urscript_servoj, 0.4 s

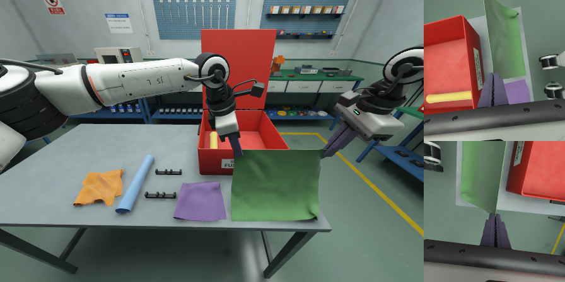R joints 129 61 -120 95 -77 84 -60, 501 -370 1024, 19 1 -98, 98 -1 19, 2. L joints 106 10 -93 79 -74 72 -22, 502 -85 1022, 12 -34 -93, -99 0 -12, 2. Torso joints 333. Base. Head 0 36. Camera 158 0 1317, 81 0 -59, 0 -100 0
servoj([2.2527, 1.0699, -2.0910, 1.6643, -1.3409, 1.4663, -1.0406]) # right
rq_move(251) # right
servoj([1.8529, 0.1739, -1.6184, 1.3769, -1.2856, 1.2616, -0.3908]) # left
rq_move(251) # left
set_torso([0.333])
set_base([0.000, 0.000, 0.0000])
set_head([0.0010, 0.6302])

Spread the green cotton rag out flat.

servoj([2.4070, 1.0843, -2.0761, 1.7261, -1.2950, 1.6367, -0.9915]) # right
rq_move(255) # right
servoj([1.9499, 0.1961, -1.5490, 1.4406, -1.2046, 1.3490, -0.3238]) # left
rq_move(254) # left
set_head([0.0010, 0.6321])
